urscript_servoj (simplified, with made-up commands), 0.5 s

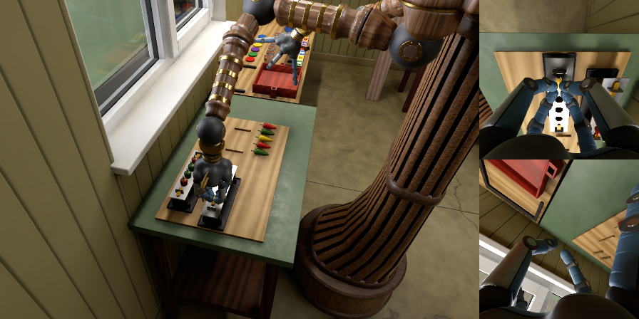R joints 68 62 -101 137 32 -88 -24, 610 -221 253, 55 2 -83, 1 100 3, 16, tips 0 -18 179, 146 0 157, 0 18 179, -146 0 157. L joints -9 96 126 105 -86 -54 139, 544 537 121, 0 0 -100, 59 81 0, 7, tips 0 13 177, 15 -2 177, 3 -13 177, -13 3 177. Torso joints 512. Camera 186 1207 981, 28 -69 -67, -92 -39 2
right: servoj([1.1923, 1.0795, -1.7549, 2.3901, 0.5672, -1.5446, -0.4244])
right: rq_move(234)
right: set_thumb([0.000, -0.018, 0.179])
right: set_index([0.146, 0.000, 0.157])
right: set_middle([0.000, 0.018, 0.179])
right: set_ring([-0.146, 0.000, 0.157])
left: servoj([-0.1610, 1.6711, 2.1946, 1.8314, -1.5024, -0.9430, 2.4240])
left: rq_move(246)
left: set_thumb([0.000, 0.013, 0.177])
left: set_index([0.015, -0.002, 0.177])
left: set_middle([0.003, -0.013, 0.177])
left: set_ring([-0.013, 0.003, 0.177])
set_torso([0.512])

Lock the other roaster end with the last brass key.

left: servoj([-0.1434, 1.6437, 2.2015, 1.8074, -1.4793, -0.9418, 2.3823])
left: rq_move(255)
left: set_thumb([0.000, 0.008, 0.174])
left: set_index([0.006, 0.000, 0.172])
left: set_middle([0.000, -0.004, 0.171])
left: set_ring([-0.003, 0.000, 0.171])
